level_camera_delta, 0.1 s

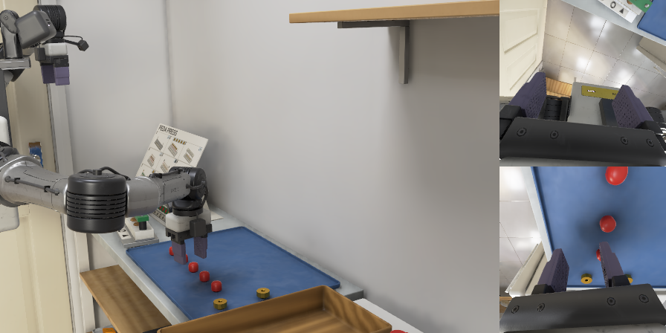R -155 509 1324, -1 100 1, 77 0 63, 46. L -562 128 1746, 0 100 0, 60 0 -80, 94. Base. Camera 596, -1 22 97, 100 3 0

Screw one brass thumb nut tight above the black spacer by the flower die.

R529512453499496499500 L500500500
